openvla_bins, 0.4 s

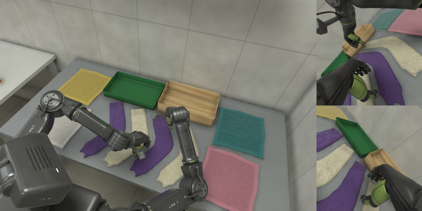R 57 91 1093, -3 66 75, -7 -75 66, 57, tips 15 11 124, 21 83 126, 4 83 125, -12 84 122, -28 85 109. L -79 210 991, -3 68 74, -63 56 -54, 57, tips 15 -11 124, 21 -83 126, 4 -83 125, -12 -84 122, -27 -86 109. Base. Camera 972, 3 -67 -74

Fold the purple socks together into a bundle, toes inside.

108 121 167 128 120 120 153 128 128 128 128 128 128 128 128 128 128 128 128 128 128 128 133 157 136 128 137 139 152 128 128 128 128 128 128 128 128 128 128 128 128 128 128 128 128 128 128
